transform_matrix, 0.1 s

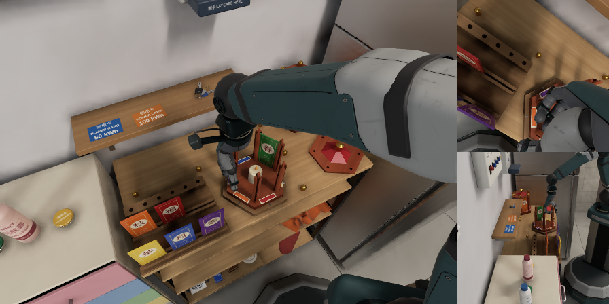R 373 -239 206, -28 53 -80, 37 -71 -60, 15, tips 16 41 124, 23 70 98, 5 72 104. Base. Camera 317 54 730, 13 -58 -80, -98 -20 -1
matrix: 0.886 0.370 -0.279 0.373 0.463 -0.708 0.533 -0.239 0.000 -0.601 -0.799 0.206; gripper: 0.015; thumb: 0.016 0.041 0.124; index: 0.023 0.070 0.098; middle: 0.005 0.072 0.104
base: 0.000 0.000 0.000

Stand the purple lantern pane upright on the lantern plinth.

matrix: 0.798 0.482 -0.363 0.389 0.603 -0.637 0.480 -0.206 0.000 -0.601 -0.799 0.188; thumb: 0.016 0.041 0.123
